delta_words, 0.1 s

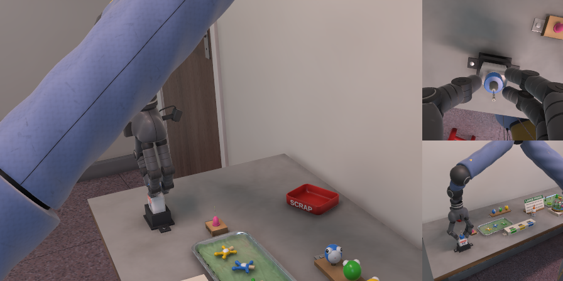R -174 543 1183, -1 100 1, 46 1 -89, 31, tips 0 -27 176, 15 26 178, -15 26 178. Camera 638, -3 36 93, 100 9 0

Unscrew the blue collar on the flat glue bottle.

R right 1 tipnear 1 cw 24 close 1t500500500i500500500m500501500
